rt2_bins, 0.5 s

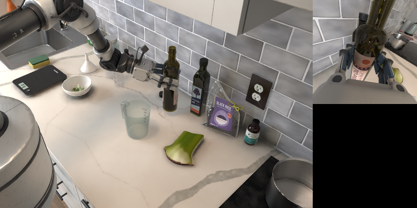R 675 -173 1098, 46 -84 -27, -88 -48 -2, 60. Camera -92 -678 1738, 61 47 -64, 61 -79 0

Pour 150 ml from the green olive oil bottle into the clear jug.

0 106 169 141 164 74 125 149
